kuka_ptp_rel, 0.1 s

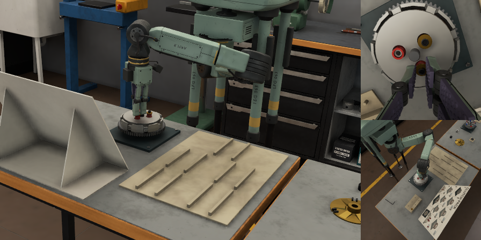R joints -51 103 71 112 71 102 139, 649 -53 96, 0 0 -100, 41 91 0, 14. Torso joints 602. Base. Camera 1826 770 655, -80 -45 -38, -51 86 5

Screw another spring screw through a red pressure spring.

PTP_REL {A1 -0.04, A2 0.15, A3 0.01, A4 -0.04, A5 -0.11, A6 -0.07, A7 -0.86}
GRIP(16.8)
